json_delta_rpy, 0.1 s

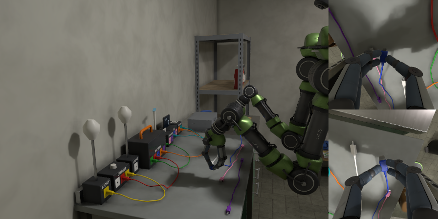R 448 -355 67, 3 -9 -100, -96 -29 0, 9, tips 0 -12 144, 12 14 146, -12 16 146. L 477 225 67, 4 8 -100, 92 -39 1, 9, tips 0 14 144, 12 -12 146, -12 -13 146. Base. Camera 268 1286 526, 36 -91 -20, -93 -36 -4

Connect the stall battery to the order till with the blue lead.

{"right": {"grip": 0.00}, "left": {"grip": 0.00}}
